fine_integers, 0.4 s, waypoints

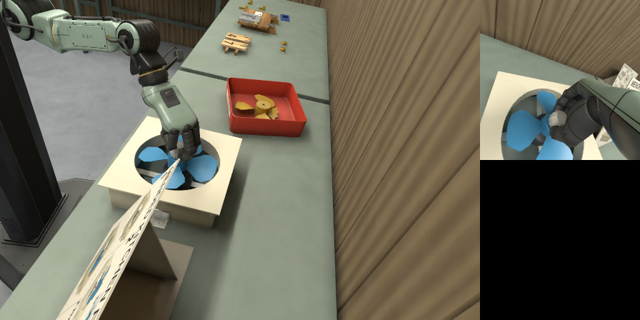R 495 -208 121, 0 1 -100, 73 -68 0, 30, tips 19 31 149, 32 79 150, 8 81 150, -13 50 69. Camera 596 -814 657, 6 74 -67, 99 5 15
49465,-20759,12130,-28752,-12518,-78,2955,1902,3125,14855,3184,7898,15004,818,8083,14972,-1332,4991,6895

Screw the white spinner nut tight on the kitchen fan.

49487,-20867,12128,-30933,-5164,-11,1462,2297,6271,13809,2887,6400,14505,732,6535,14371,-1331,5069,6745
